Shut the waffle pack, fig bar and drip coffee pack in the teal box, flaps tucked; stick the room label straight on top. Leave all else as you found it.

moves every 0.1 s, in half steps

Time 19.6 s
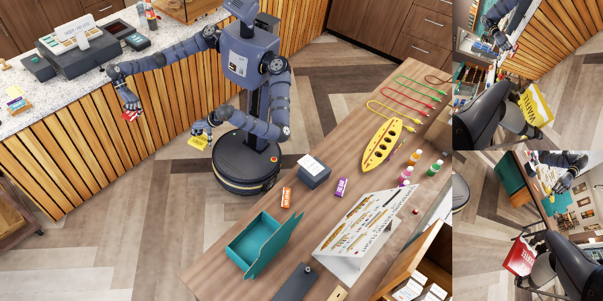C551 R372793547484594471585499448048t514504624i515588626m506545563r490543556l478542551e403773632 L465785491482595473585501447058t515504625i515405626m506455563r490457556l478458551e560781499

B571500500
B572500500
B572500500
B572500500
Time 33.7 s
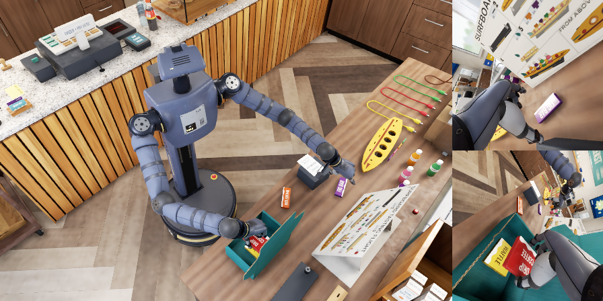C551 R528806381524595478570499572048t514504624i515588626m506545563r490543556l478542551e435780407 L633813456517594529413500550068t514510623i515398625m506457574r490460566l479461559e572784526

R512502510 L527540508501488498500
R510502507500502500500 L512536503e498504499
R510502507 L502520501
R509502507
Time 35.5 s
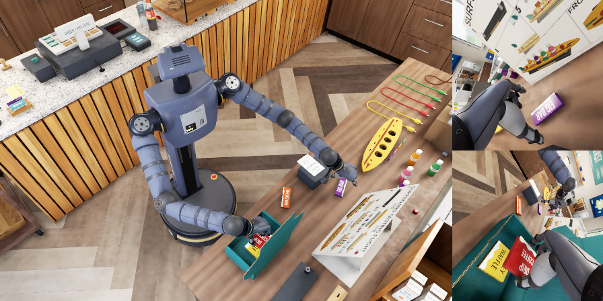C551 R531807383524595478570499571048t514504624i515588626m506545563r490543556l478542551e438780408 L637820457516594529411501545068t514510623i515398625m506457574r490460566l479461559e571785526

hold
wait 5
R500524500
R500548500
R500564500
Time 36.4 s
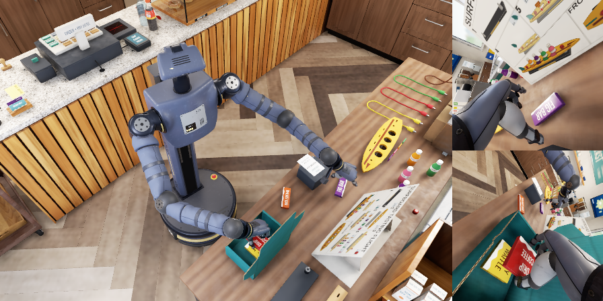C551 R531813383524595478570499571048t514504624i515588626m506545563r490543556l478542551e437783409 L637820457516594529411501545068t514510623i515398625m506457574r490460566l479461559e571785526

R500568500
R500562500
R500550500
R498538499
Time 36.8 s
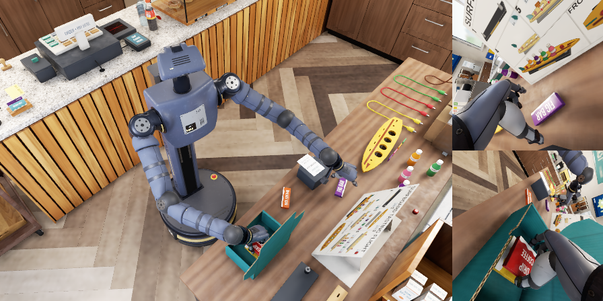C551 R531826383524595478570499571048t514504624i515588626m506545563r490543556l478542551e438787412 L637820457516594529411501545068t514510623i515398625m506457574r490460566l479461559e571785526

R498528501
R499514502t501512500i500488500
hold
hold
hold
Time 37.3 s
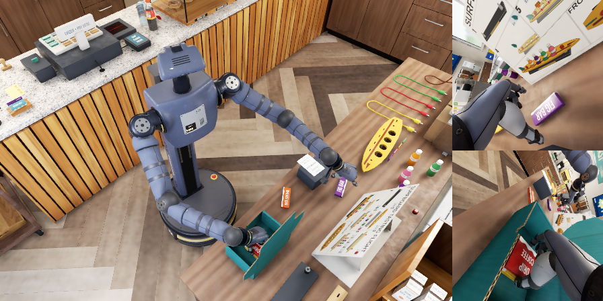C551 R531829383524595478570499571048t514503624i515588625m506545563r490543556l478542551e437789413 L637820457516594529411501545068t514510623i515398625m506457574r490460566l479461559e571785526

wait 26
Rt500512500i502488500
hold
hold
hold
hold
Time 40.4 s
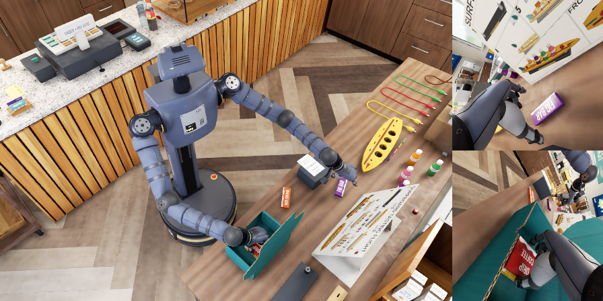C551 R531829383524594478570499571048t514504624i516588626m506545563r490543556l478542551e437789413 L637820457516594529411501545068t514510623i515398625m506457574r490460566l479461559e571785526

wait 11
Rt501511500i500489500 Lt501499501i500501500
R500498500t501505500i500495500 L500498500t501487501i500509500
Rt500499500i500501500 L500500500t501485501i500511500
R501496498t500499500i501502500e497492495 L500512500t500488500i500509499
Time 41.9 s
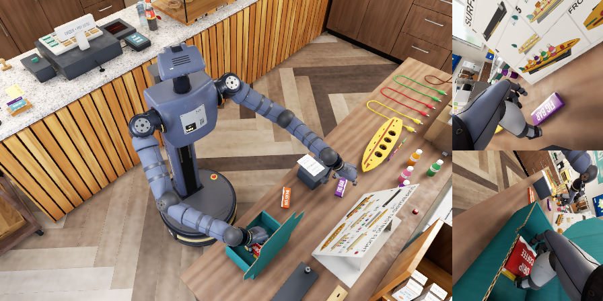C551 R531829383524595478570499571050t514502624i516589625m506545563r490543556l478542551e437789413 L637820457516594529411501545049t516497625i515409626m506457574r490460566l479461559e571785526

R500490500t499498500i500503500 L500526500t500498500i500501500
R498474499t500497500i500503500 L500532500t500491500i500509500m500500498r500500498l500500498
R499456502t500493500i499507500m500499503r500499502l500499502 L498534499t499500500i500501500m500499500r500500501l500500501
R498442501t501495500m500500506r500499504l500499503 L498532499m500500501r500500501
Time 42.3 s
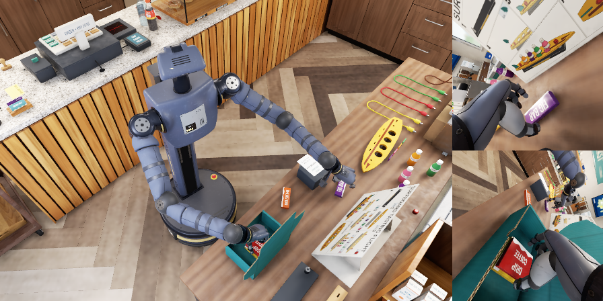C551 R531823383524594478570499571056t514498624i516594626m506545563r490542556l478541551e437787411 L637826457516594530411501545041t515492625i515415626m506456573r490460565l478461558e570787526

R498438501m500500506r500497505l501497504 L500528500t500504500m500500501r500500501
R498440501m500500506r500499506l501499505 L500522500
R498448501m500499505r500500504 L500520500
R499460502m500499504r500500504l500500503 L500518500
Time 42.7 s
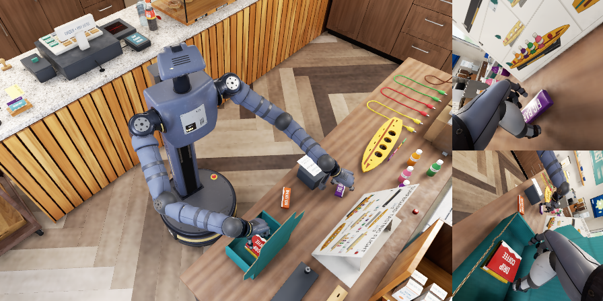C551 R531810383524594478570499571060t515495624i515598625m506544572r490541563l479540557e436782409 L637832457516594529411501545047t515496625i515411625m506456574r490460566l478461560e569789525

R499470502r500500502 L500514500
R499484502r500500502l500500502
R498494499m500500501r500500501
hold
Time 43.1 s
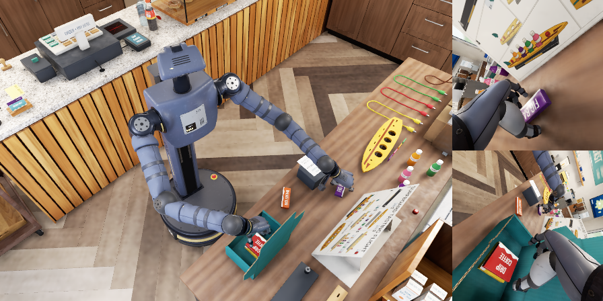C551 R530807384524595478570499571060t515496624i515598625m506543574r490541566l478539559e437781408 L637834457516594529411501545047t515496625i515411625m506456574r490460566l478461560e568789525

hold
R491494495505508497500 Lt500497500i500505500
R480488490512518495500 L499498502t500489500i500512500
R467486483519524493500 Li500512500
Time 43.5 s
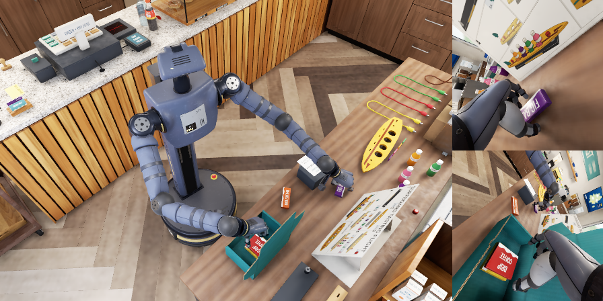C551 R528805382525595481576493564060t515496624i515598625m506543574r490540566l478539559e434782408 L637834457516594529411501545037t515490625i515419625m506456574r490460566l478461560e568789525

R462482479521530491500 L498500499t500490500i500512500
R457478476524536490500 Lt500491500i500512500
R453476474528540489500 Lt500491500i500511500
R451476474530540488500 Lt500491500i500505500
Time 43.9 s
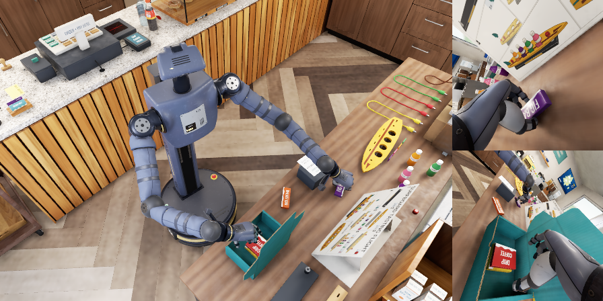C551 R519801378528596491588478542060t515496624i515597626m506543574r490540566l478539559e423786407 L637834457516594529411501545022t515481625i515431626m506457574r490460566l478461560e568789525

R452478472528540489500 Lt500496500
R457480469528542489500 Lt501497499i501506499m500500499r500500499l501500499
R459480468528542489500 Lt501493498i501511497m500500497r500500497l501500497
R460480466528540489500e453510504 Lt501491497i501513496
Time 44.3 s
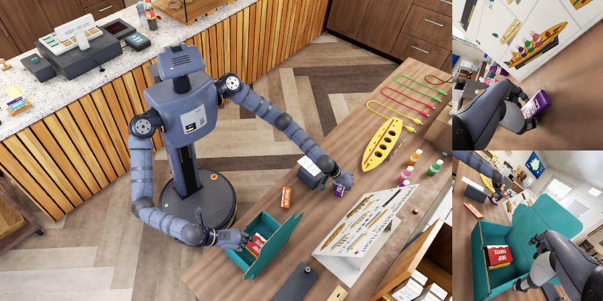C551 R509795371536593503593464502060t515495624i515597626m506543574r490540566l478539559e412791408 L637834457516594529411501545020t515480625i515433625m506456572r490460564l479461558e568789525

R460480466528540489500 L500498500t501489498i501511497m500500497r500500497l501500497
R460482466528540489500 L500482500t501487498i501512498m500500497r500500497l501500497
R462482466528540487500 L500462500m500500497r500500497
R462482465528542487500 L500442500i502512497m500500497r500500497l500500498
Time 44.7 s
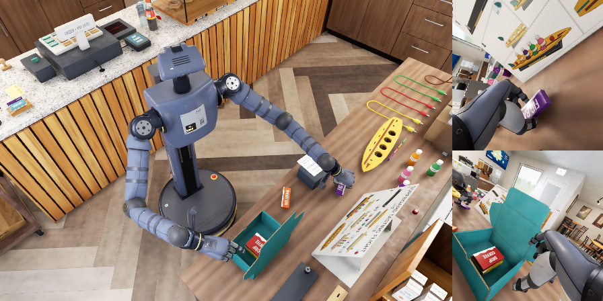C551 R500791363547588510584459466060t515495624i515597626m506543574r490540566l478539559e403793410 L637828457516594529411501545019t515479624i515433626m506456568r490460561l479461555e569789525

R462482465528542489500 L494430498500502500500m500500497r500500497l500500498
R462482465528540489500 L468426481500516500500
R462482466530540490500 L439434464502530501500m500500497r500499498l500499498
R462482466530540490500 L416450450502540501500e504496509
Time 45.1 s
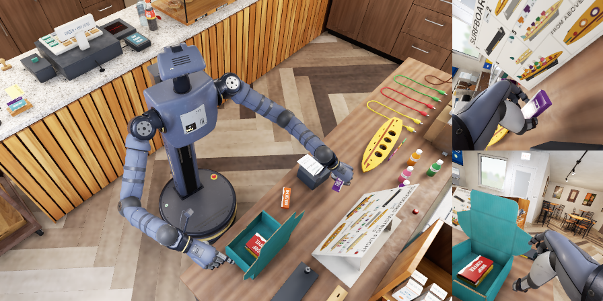C551 R492787356557581513565464433060t515495624i515597626m506543574r490540566l478539559e396794412 L628813452521594527419501558019t515480624i516434626m506456565r491460558l479460553e571786526

R462480465528542489500 L404464442500548500500
R464482465528542489500 L398470442500550500500m500499498r499499499l500499499
R466482466528540489500 L394474448499550502500
R465482468528540489500 L391476453499550502500
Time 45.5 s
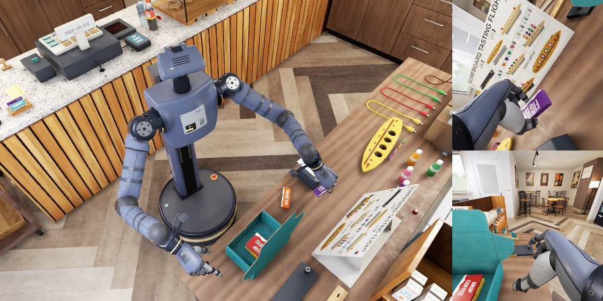C551 R485782348567573510538477411060t515495624i515597626m506543574r490540566l478539559e393795413 L605807439529594517446501584020t515480624i516434626m506455563r490459557l478459552e570787527

R467484470528538489500 L389478459500548500500r500499499
R471486471524536490500 L386480462500548500500
R474486474521532491500 L386482462499548502500
R479488480518526495500 L389484459499550502500e494500478
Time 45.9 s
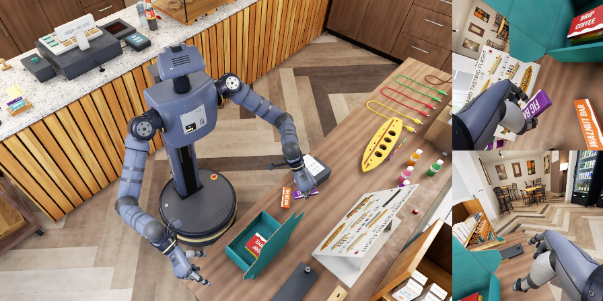C551 R479779341574567504512492401060t515496624i515597626m506543574r490540566l478539559e393795413 L580803430534594505480501598020t515480624i516434626m506455563r490458556l478459551e569789525

R482490483516522496500 L391486451499550502500e493496467
R485492487512516495500 L394488448499550502500
R488494490507512496500 L397490444499550502500
L401494437500550500500
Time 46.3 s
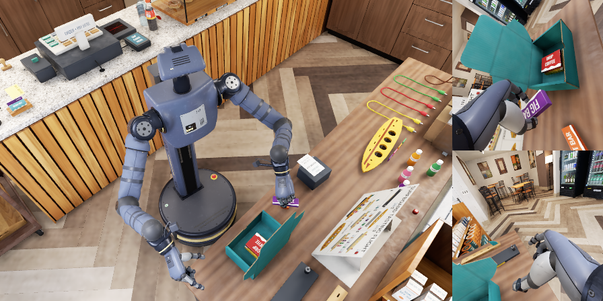C551 R476777339577564500501500400060t515496624i515597626m506543574r490540566l478539559e394794412 L557801418533594493519501598020t515480624i516434626m506455563r490458556l478459551e566788516

R501498498502502501500 L409500431500548500500
L425508421499546502500
R500500500500500500500 L439516412499544502500
L448518417500538500500
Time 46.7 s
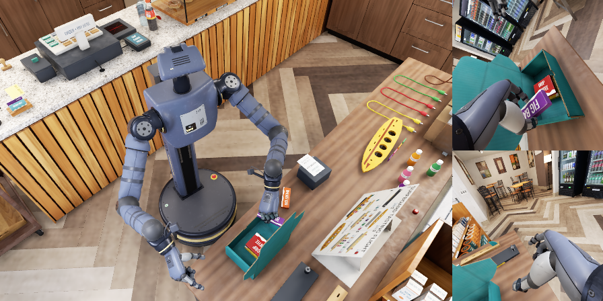C551 R476777339577564500500500400060t515495624i515597626m506543574r490540566l478539559e394794412 L541803399529594482551501586020t515480624i516434626m506455563r490458556l478459551e559786501

L456516426498534499500
L465514438498528501500
L471512448499524502500
L478508459500518500500
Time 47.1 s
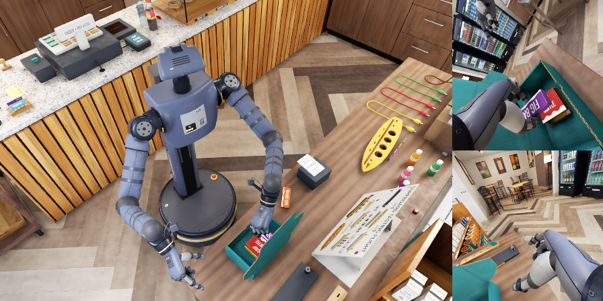C551 R476777339577564500500500400060t515495624i515597626m506543574r490540566l478539559e394794412 L533806386524594477568501574020t515480624i516434626m506455563r490458556l478459551e551782489

L483506470498514499500
L492504485
hold
hold
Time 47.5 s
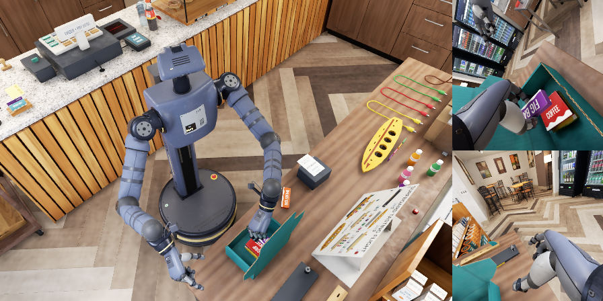C551 R476777339577564500500500400060t515495624i515597626m506543574r490540566l478539559e394794412 L531807383523594475571501571020t515480624i516434626m506455563r490458556l478459551e548781486

hold
L500520500
L500540500
L500554500
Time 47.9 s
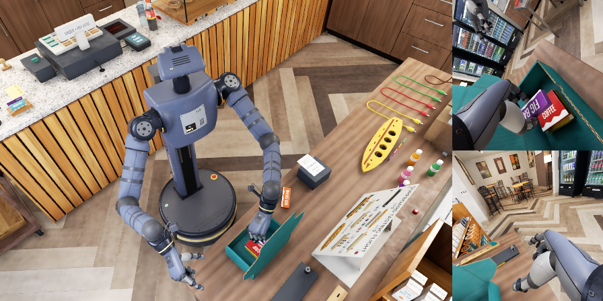C551 R476777339577564500500500400060t515495624i515597626m506543574r490540566l478539559e394794412 L531812383523594475571501571020t515480624i516434626m506455563r490458556l478459551e547783486

L501554498
L500550500
L500540500
L498530501
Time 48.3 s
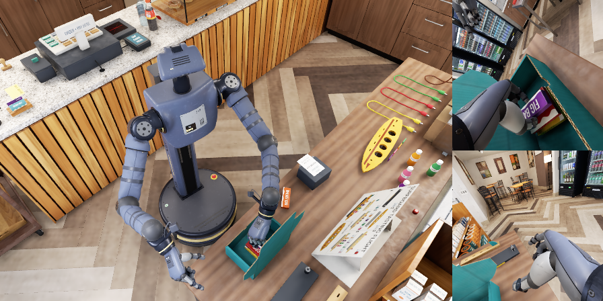C551 R476777339577564500500500400060t515495624i515597626m506543574r490540566l478539559e394794412 L532822383523594475571501571020t515480624i516434626m506455563r490458556l478459551e545787487

L500520500
L500510500
L499504502
L499500502
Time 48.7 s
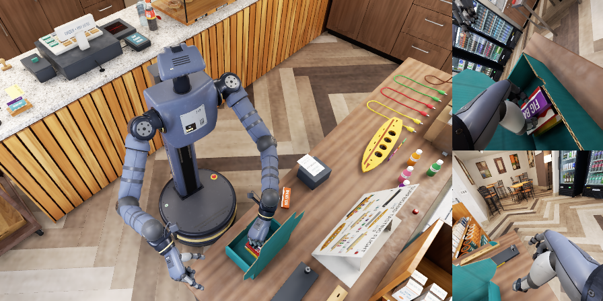C551 R476777339577564500500500400060t515495624i515597626m506543574r490540566l478539559e394794412 L531825383523594475571501571020t515480624i516434626m506455563r490458556l478459551e545788488

hold
Rt500504500i499497500 Lt501491499i501509498r500499500
Rt501505501i500496501m500500499 Lt500497499i500503499
R501498502t500503500i500498500m501500500 L500496500t500501500i500499500r500501500
R504500509500494500500t500504500i500497500m500500499 L500494500t500502500i500498500r500501500
R505506518499490502500t500500499i500500499m500500501 L500490500t500503500i500497500
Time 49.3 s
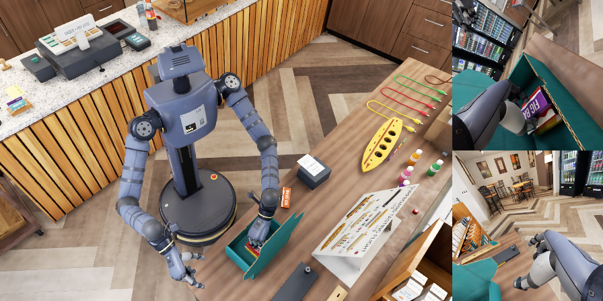C551 R476777339577564502502500400053t515500625i515594626m506543574r490540566l478539559e394794412 L531824383523594475571501571023t515481625i515432626m506455563r490458556l478459551e545788488

R508510525499486504500t500503500i500498500m499500500 L499472502t500504500i500496500
R510512530499484504500t500498500i500501500m500500501 L499450502t500506500i500490500m500501505r500501504l500501501
R511516534499482502500i500501500 L499428504500498500500t500503500m500502507l500502505
R514518539499478502500 L498414506499494504500t500501500m500502508r500501507l500501504
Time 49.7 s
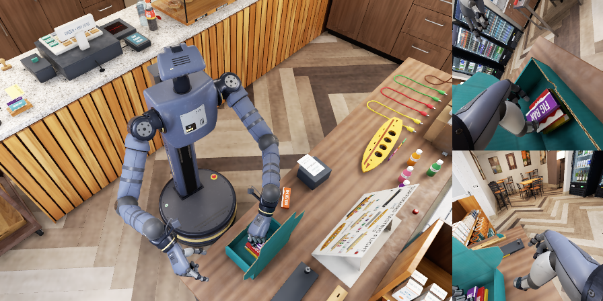C551 R478780346574566510514500401053t515500624i515593626m506543574r490540566l478539559e392795413 L531814383523594475570502571032t515487625i515423626m506457567r490460559l478460553e547784487

R515516542497476503500 L501410511493482509500t500499500m500500506l500501503
R516518546496474505500 L506412516487468515500m500499504r500500504l500500502
R518522549498472506500 L509418519486460519500m500499503
R519520551499472504500 L511424520486458521500r500500502l501500502
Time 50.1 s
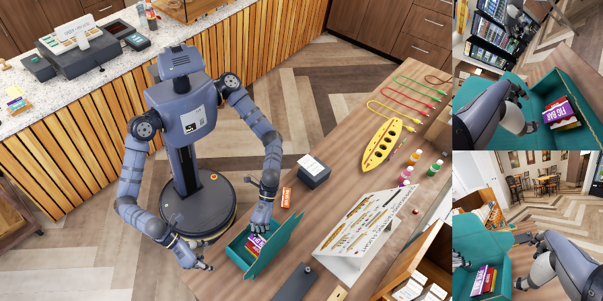C551 R481784355570569521530498405054t515499624i515594625m506543575r490540566l478539559e391797415 L532797385520594472557512581032t515486625i515421626m506457573r490460564l478461557e551783490

R520522549499472504500 L510426517484458520500
R520524549498470506500 L510426517484458520500l500500502e513498512
R519522551498470506500 L510426517486458521500l500500502e520482510
R519520551499472504500 L510426515486458519500e518476503
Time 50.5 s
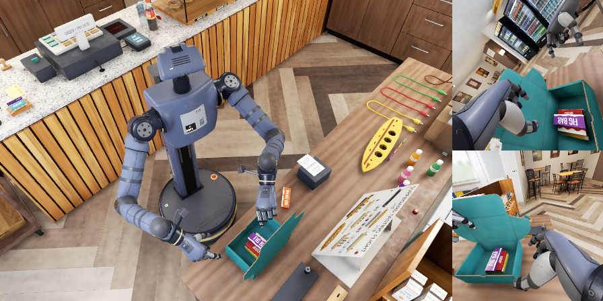C551 R486790368560572536553499415054t515499624i515594625m506543575r490540566l478539559e391798416 L534778390514593466521531593032t515486625i515421626m506457574r490460566l478461559e555782493

R521522552499472504500 L509428507484458519500e504482493
R521524550497474503500 L509428496484458520500e500474484
R523526546497478503500 L510428486486460521500e500460477
R526528542499484504500 L512430478486460519500e488460468
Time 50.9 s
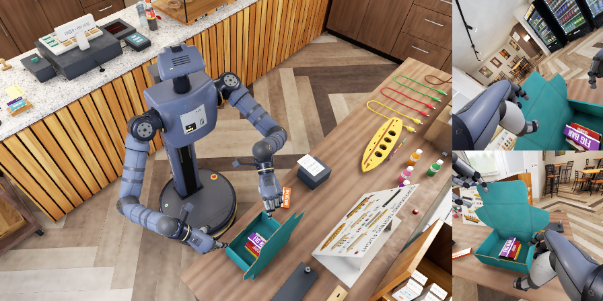C551 R489794378551574545567499425054t515499624i515594625m506543575r490540566l478539559e393800417 L536764390512591460490541591032t515486625i515421626m506457574r490460566l479461560e555776490

R527530537499492502500 L516438473484460519500e475470462
R528532533500496500500 L518450472484460519500e474476466
R525528528 L524472467487464515500e475484472
R525524523 L529492464488470513500
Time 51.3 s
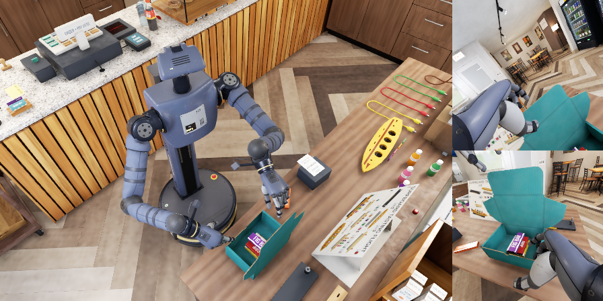C551 R496802387547574547571500430054t515499624i515594625m506543575r490540566l478539559e396803419 L541752382513588454455547576032t515486625i515421626m506457574r490460566l479461560e550770482

R523524521 L530502467490474512500
R519522520 L526504472493478510500
R516518517 L519504478494484507500
R513516514 L514502485495488505500
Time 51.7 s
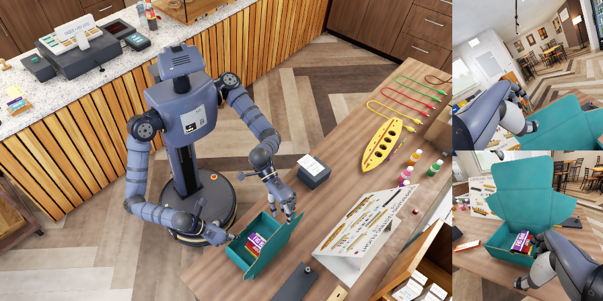C551 R500807391547574547571500430054t515499624i515594625m506543575r490540566l478539559e398806422 L546752376514586451440547565032t515486625i515421626m506457574r490460566l479461560e546769479

R511514513 L508500492
R509510511
R507504506
hold
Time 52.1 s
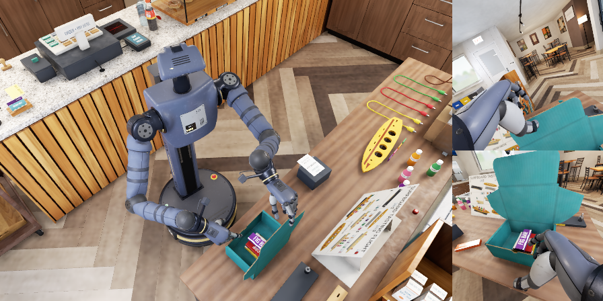C551 R502809393547574547571500430054t515499624i515594625m506543575r490540566l478539559e398807423 L547752375514585450438547563032t515486625i515421626m506457574r490460566l479461560e545769478

R500500500
hold
R500502500 L500502500t500496500i500504500
R498516501 L500516500t500495500i500505500
R497530503 L500530500t500495500i500505500
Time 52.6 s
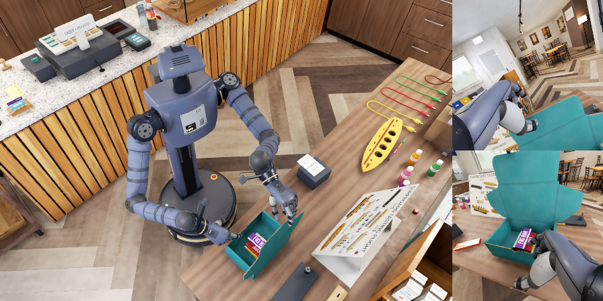C551 R502811393547574547571500430054t515499624i515594625m506543575r490540566l478539559e398808424 L547755375514586450438547563026t515482625i515425626m506457574r490460566l479461560e545770479

R497534503 L500534500t500495500i500506500
R497532503 L500532500t500496500i500506500
R497526503 L500526500t500496500i500506500
R497518503 L500522500t500495500i500506500
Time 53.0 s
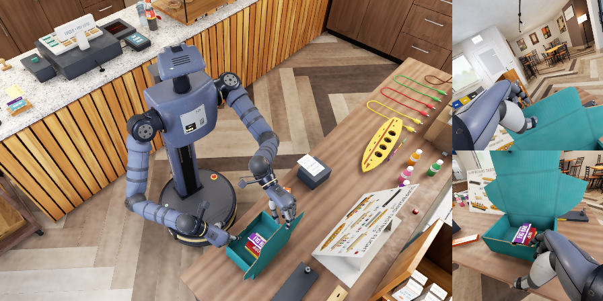C551 R501817394547574547571500430054t515499624i515594625m506543575r490540566l478539559e396810426 L547761375514585450438547563019t515478625i516431626m506457574r490460566l479461560e545774480

R499510502 L500512500t500495500i500506500
Lt500495500i500506500
Lt500495500i500506500
Lt500495500i500506500
